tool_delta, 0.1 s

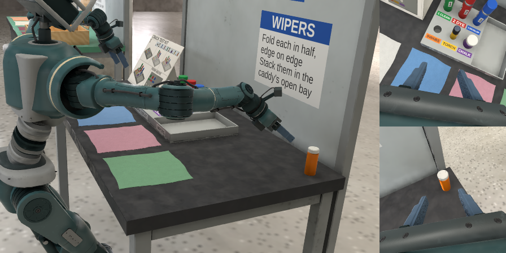R 336 493 1316, 77 63 15, 19 0 -98, 64. L -264 394 1788, 40 86 31, 60 0 -80, 66. Base. Camera 1500, 2 35 94, 100 -5 0

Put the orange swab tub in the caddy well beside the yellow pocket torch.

R500500500 L500500500 B499492502
